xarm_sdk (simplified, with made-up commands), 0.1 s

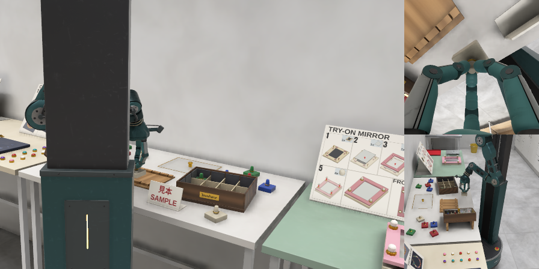R 169 -107 118, 2 -1 -100, -98 20 -2, 7, tips 0 -11 152, 11 6 152, -10 6 152. Base. Camera -1128 -170 538, 97 -13 -23, -12 -99 6
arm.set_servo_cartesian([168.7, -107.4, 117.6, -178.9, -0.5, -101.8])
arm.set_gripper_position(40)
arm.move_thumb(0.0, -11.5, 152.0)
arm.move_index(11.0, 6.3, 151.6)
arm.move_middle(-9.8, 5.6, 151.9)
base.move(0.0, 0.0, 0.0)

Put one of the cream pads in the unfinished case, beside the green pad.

arm.set_servo_cartesian([174.7, -160.8, 137.9, -178.2, -1.2, -99.1])
arm.set_gripper_position(0)
arm.move_thumb(0.0, 3.0, 144.0)
arm.move_index(-8.3, -4.3, 139.4)
arm.move_middle(8.8, -5.3, 139.2)
